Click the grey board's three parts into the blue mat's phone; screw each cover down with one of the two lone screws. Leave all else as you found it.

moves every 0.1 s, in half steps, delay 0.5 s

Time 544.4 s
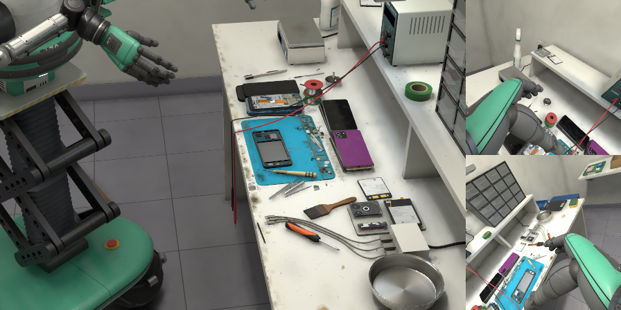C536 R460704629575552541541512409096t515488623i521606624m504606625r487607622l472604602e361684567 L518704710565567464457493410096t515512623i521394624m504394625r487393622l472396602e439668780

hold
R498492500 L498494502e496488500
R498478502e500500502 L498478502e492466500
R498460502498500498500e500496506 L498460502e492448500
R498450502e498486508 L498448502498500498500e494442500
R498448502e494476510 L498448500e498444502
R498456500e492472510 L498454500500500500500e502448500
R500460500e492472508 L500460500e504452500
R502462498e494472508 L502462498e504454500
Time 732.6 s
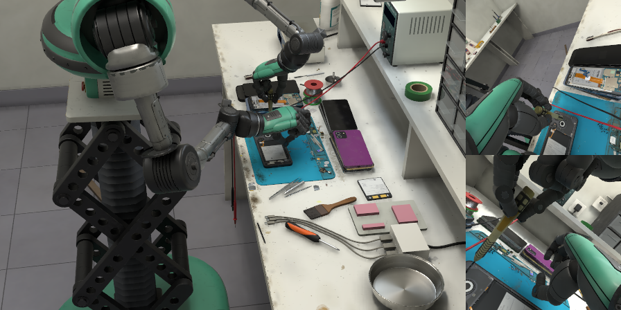C536 R541771649558579520575439526015t517526606i517568608m507544574r490540566l479539559e469727554 L524754666501600503582501443005t515463624i523444626m507442625r490457556l478459551e493689711

L500490500t500497499i500502499r500501502e506488502
L500492502500482500500i500502500m500501500l501501502e510474506
L500496502500456500500i500501500r500501502l500501502e505474512
L500496504498428498500r500501502l500501502
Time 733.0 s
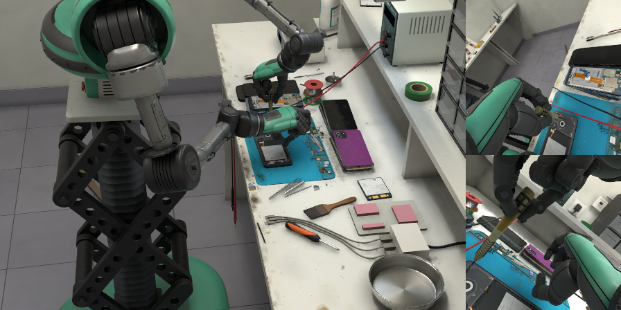C536 R541771649558579520575439526015t517526606i517568608m507544574r490540566l479539559e469727554 L524754666501600503582501443006t515464624i523444625m507442625r490457556l478459551e493689711

L498498504498406496500i499502499
L498500506498394496500e462508546
L498500504498392496500
L498498504496392496500
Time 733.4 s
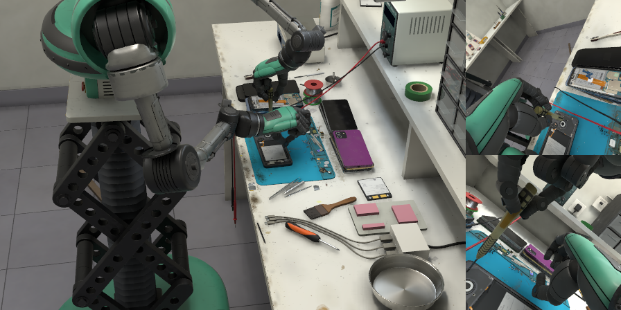C536 R541771649558579520575439526015t517526606i517568608m507544574r490540566l479539559e469727554 L524752667501600503590501457006t515464624i524443626m506442625r490458559l479459553e495685713

L496498504496394496500
L496498502498394496500e429494565
L496500500498392498500
L498500500496392496500
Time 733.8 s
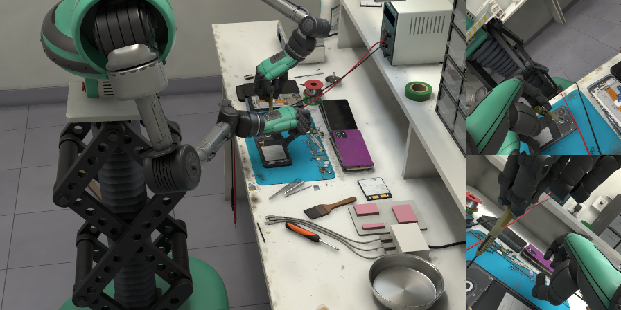C536 R541771649558579520575439526015t517526606i517568608m507544574r490540566l479539559e469727554 L523752667501600503596498529006t515464624i523443625m506442625r490459560l478460554e487686722

L498498502496394496500
L498498500498398496500
L498500498498402496500
L498500496498406496500
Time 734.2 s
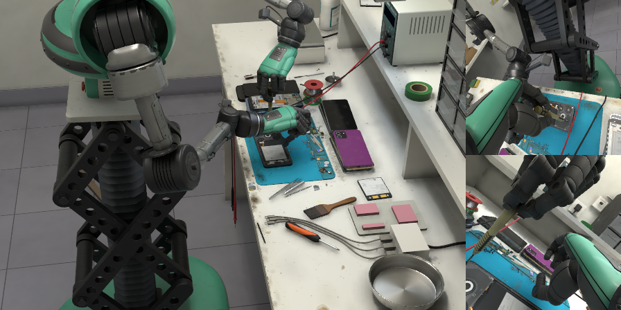C536 R541771649558579520575439526015t517526606i517568608m507544574r490540566l479539559e469727554 L523752667500600503546497589006t515464624i523443625m506442625r490459560l478460554e473686735

L496500496498410496500e452510508
L496500494498410498500e448540496
L498500496500404498500e453568480
L502500498500396496500
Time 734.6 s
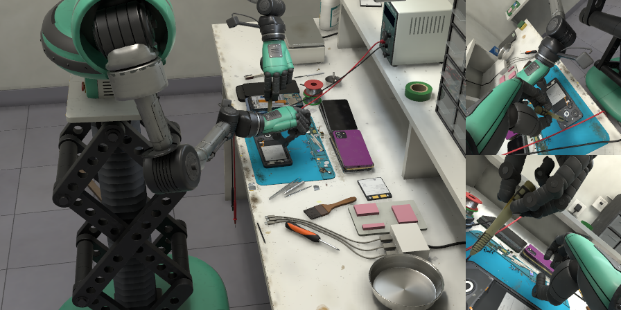C536 R541771649558579520575439526015t517526606i517568608m507544574r490540566l479539559e469727554 L523752668500600503472497596006t515464624i523443625m506442625r490459560l478460554e458682743

L504500498500390496500
L506498498500390496500
L506500498502390496500
L504500498502396498500
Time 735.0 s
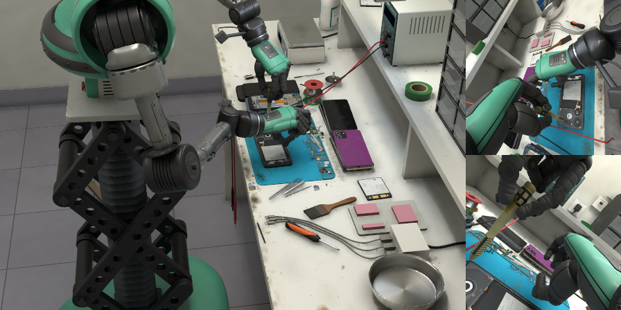C536 R541771649558579520575439526015t517526606i517568608m507544574r490540566l479539559e469727554 L522752667498600501418498557006t515464624i523443625m506442625r490459560l478460554e448689743

L502500498502414500500
L500500500502436500500
L498500500502464500500
hold
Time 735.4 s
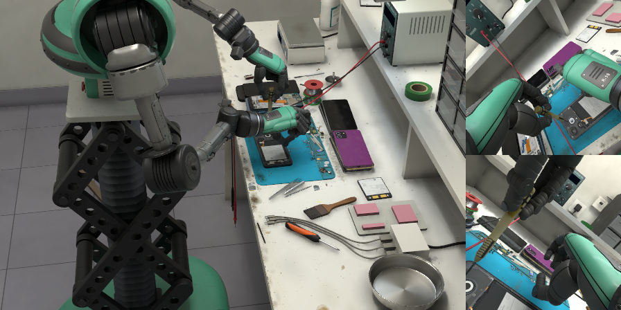C536 R541771649558579520575439526015t517526606i517568608m507544574r490540566l479539559e469727554 L523753667499600500402499480006t515464624i523443625m506442625r490459560l478460554e447707731

hold
L500498500
hold
hold
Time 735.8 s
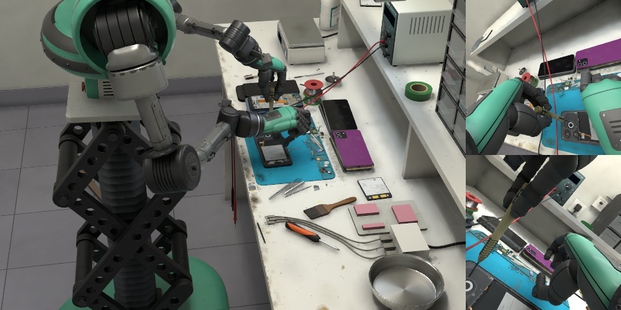C536 R541771649558579520575439526015t517526606i517568608m507544574r490540566l479539559e469727554 L523753666500600499423499437006t515464624i523443625m506442625r490459560l478460554e450718717

L502500504
L502502510
L502502510
hold
L500500502
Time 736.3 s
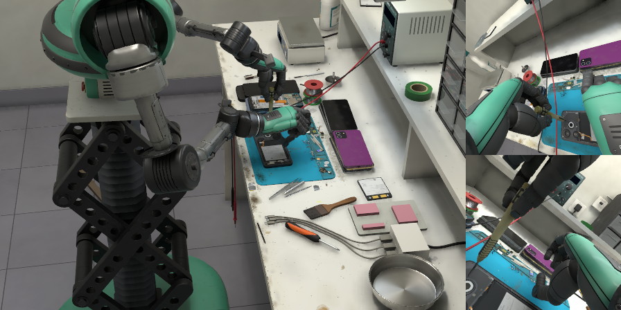C536 R541771649558579520575439526015t517526606i517568608m507544574r490540566l479539559e469727554 L523753666499600500423500436006t515464624i523443625m506442625r490459560l478460554e451718716

hold
hold
hold
hold
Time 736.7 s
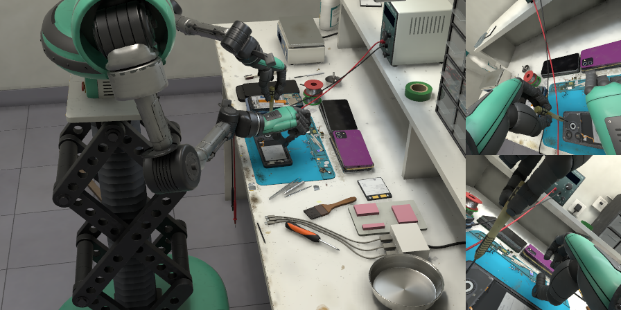C536 R541771649558579520575439526015t517526606i517568608m507544574r490540566l479539559e469727554 L524753668499600500423499436006t515464624i523443625m506442625r490459560l478460554e450718717

hold
hold
L498500500
hold
Lt500498500m500503499
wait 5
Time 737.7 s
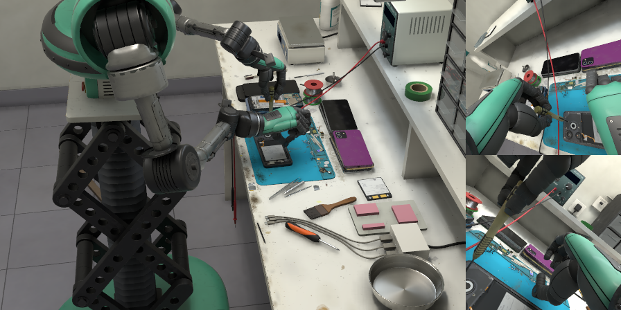C536 R541771649558579520575439526015t517526606i517568608m507544574r490540566l479539559e469727554 L523753668499600500423500436006t515464624i523443625m506442625r490459560l478460554e450718718

hold
hold
hold
L498498494
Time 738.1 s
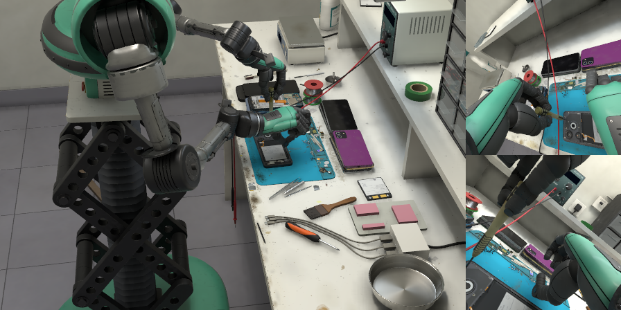C536 R541771649558579520575439526015t517526606i517568608m507544574r490540566l479539559e469727554 L523753668499600500423500436006t515465625i523444625m506443625r490459560l478460554e450718718

L494498490
Lt501496499i500501500m500501499
hold
L500500500
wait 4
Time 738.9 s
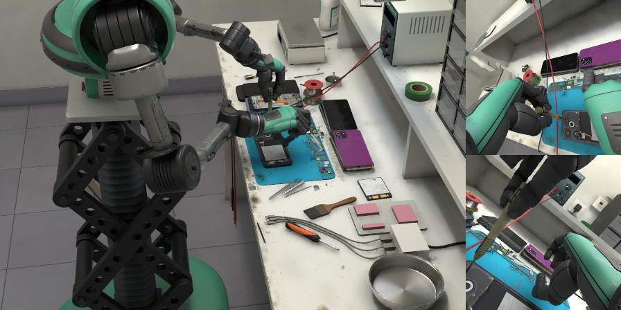C536 R541771649558579520575439526015t517526606i517568608m507544574r490540566l479539559e469727554 L523753667499600500423500436006t515464625i524443625m506442625r490459560l478460554e450718717

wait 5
L498500502
hold
hold
hold
hold
L500500500
Lt499497499i499502499
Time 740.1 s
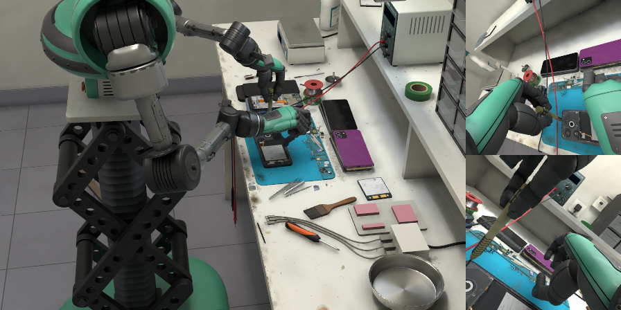C536 R541771649558579520575439526015t517526606i517568608m507544574r490540566l479539559e469727554 L523753667499600500423500436006t516464624i524443626m506442625r490459560l478460554e450718717

L500502500
hold
hold
hold
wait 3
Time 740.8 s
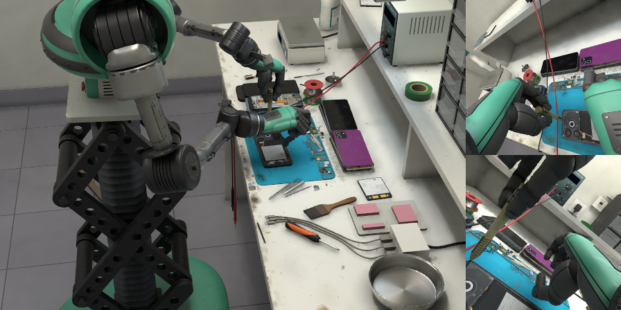C536 R541771649558579520575439526015t517526606i517568608m507544574r490540566l479539559e469727554 L523754667499600500423500436006t515464624i523443625m506442625r490459560l478460554e450718717

L500498500
L500496500
L504496496
L506498494
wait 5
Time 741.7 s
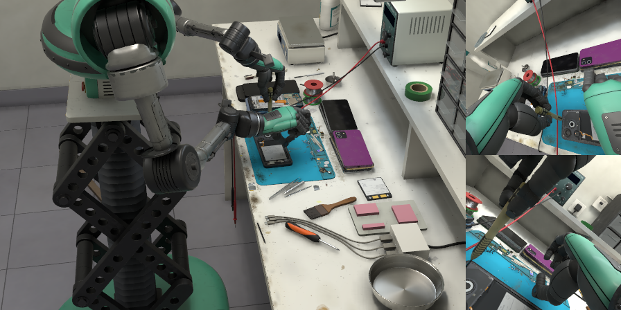C536 R541771649558579520575439526015t517526606i517568608m507544574r490540566l479539559e469727554 L523753667499600500423500436006t515464624i523443625m506442625r490459560l478460554e451718716

hold
L498500500
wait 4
L500498502
hold
hold
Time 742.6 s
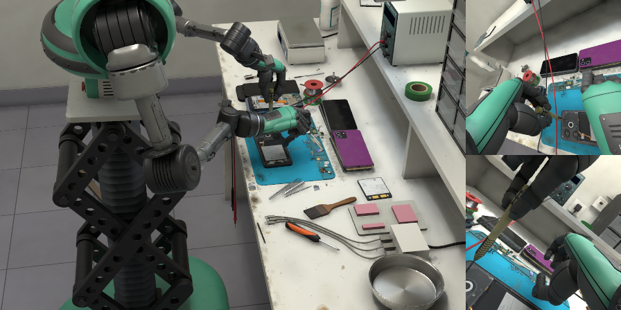C536 R541771649558579520575439526015t517526606i517568608m507544574r490540566l479539559e469727554 L523753666499600500423500436006t515464624i523443625m506442625r490459560l478460554e450718716

hold
L500500498
hold
hold
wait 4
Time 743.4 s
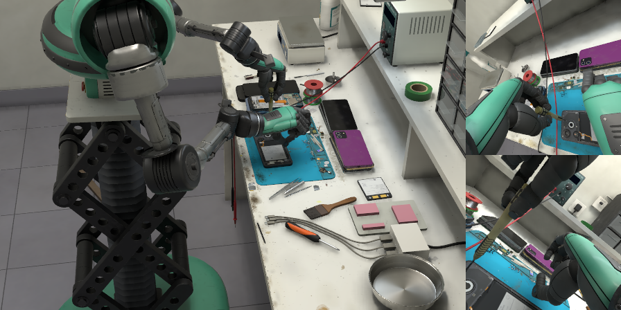C536 R541771649558579520575439526015t517526606i517568608m507544574r490540566l479539559e469727554 L523753666499600500423500436006t515464624i523443625m506442625r490459560l478460554e450718716

hold
hold
hold
L500500500
L500502500
hold
L500502500
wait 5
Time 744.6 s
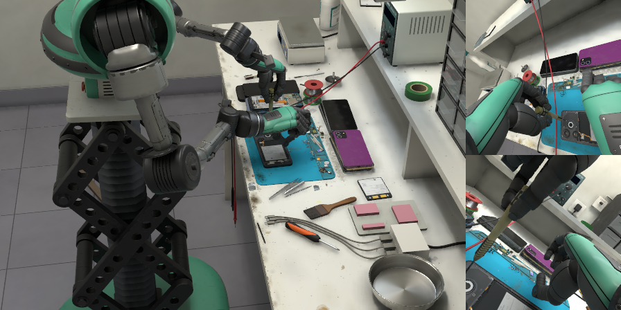C536 R541771649558579520575439526015t517526606i517568608m507544574r490540566l479539559e469727554 L523754666499600500423500436006t515464624i523443625m506442625r490459560l478460554e450718716

hold
hold
hold
L500500500500512500500t501493498i500503499m500503499
